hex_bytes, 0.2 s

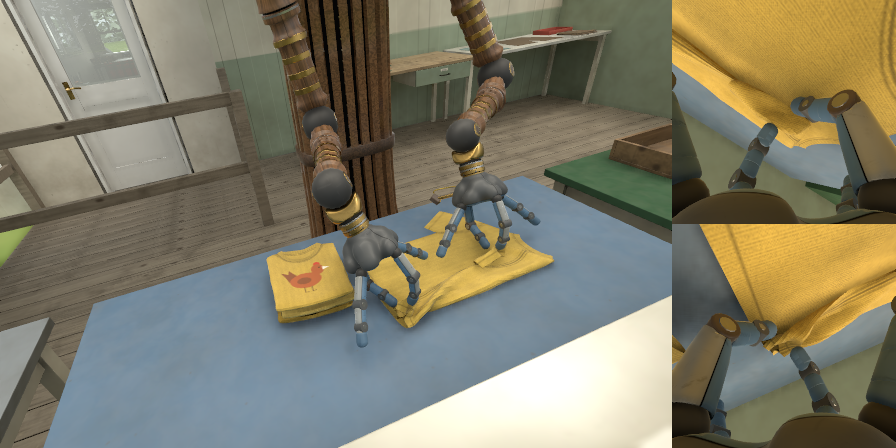R 80 551 540, 44 85 -30, 70 -53 -48, 31, tips 0 -26 179, 145 0 158, 0 25 179, -145 0 157. L 338 552 709, 18 85 -49, -30 53 80, 31, tips 0 25 178, 146 0 158, 0 -25 179, -145 0 158. Base. Camera 586, -6 54 84, 99 11 0

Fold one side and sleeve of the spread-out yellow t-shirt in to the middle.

8027F97FE800800800DA38007E581681B8007EB80083081B7F08007FB7FC80D7F4800800800D7D800800800800800800800800800800800800800800800
